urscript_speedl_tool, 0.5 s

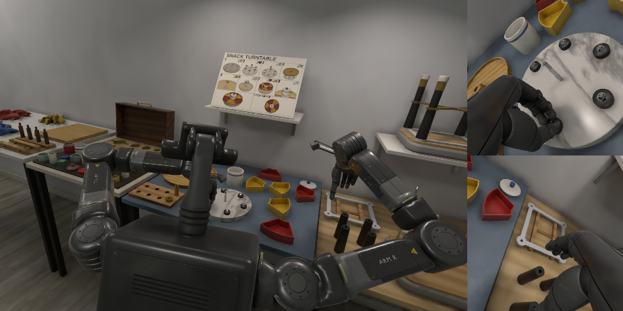R 399 403 763, 0 100 0, 56 0 83, 96, tips 15 -12 123, 21 106 124, 4 106 125, -13 107 122, -28 104 102. L -58 544 849, 0 100 1, -36 1 -93, 3, tips 15 -38 124, 24 -56 125, 7 -55 125, -10 -40 66, -21 -39 59. Base. Camera 594, 3 37 93, 100 -8 0

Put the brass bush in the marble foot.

speedl(in_tool([-0.001, -0.001, -0.001, 0.00, 0.00, 0.00]), a=5) # right
rq_move(0) # right
set_thumb([0.000, 0.000, 0.000]) # right
set_index([0.000, 0.000, 0.000]) # right
set_middle([0.000, 0.000, 0.000]) # right
set_ring([0.000, 0.000, 0.000]) # right
set_little([0.000, 0.000, 0.000]) # right
speedl(in_tool([0.000, 0.001, -0.026, 0.00, 0.00, 0.00]), a=5) # left
rq_move(243) # left
set_thumb([0.000, 0.003, 0.002]) # left
set_index([0.000, 0.000, 0.000]) # left
set_middle([0.000, 0.006, -0.005]) # left
set_ring([0.000, 0.000, 0.000]) # left
set_little([0.000, 0.000, 0.000]) # left
set_base([0.000, 0.000, 0.000])
